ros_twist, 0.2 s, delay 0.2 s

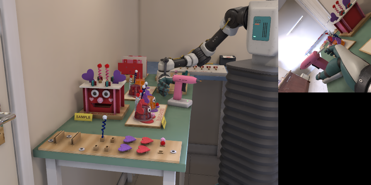R 412 -206 87, -5 100 -7, 100 5 3, 91, tips 15 -6 124, 21 100 125, 4 101 125, -13 101 122, -28 97 106. Base. Camera 1346 811 434, -56 -78 -27, -81 58 0

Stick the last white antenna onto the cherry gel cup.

twist: {linear: {x: -0.010, y: 0.124, z: -0.011}, angular: {x: 0.00, y: 0.00, z: 0.00}}
gripper: {position: 0.072}
thumb: {thumb_x: 0.000, thumb_y: 0.038, thumb_z: 0.005}
index: {index_x: 0.000, index_y: -0.024, index_z: 0.003}
middle: {middle_x: 0.000, middle_y: -0.019, middle_z: 0.000}
ring: {ring_x: 0.000, ring_y: -0.019, ring_z: 0.000}
little: {little_x: 0.000, little_y: 0.000, little_z: 0.000}
cmd_vel: {linear: {x: 0.000, y: 0.000}, angular: {z: 0.00}}
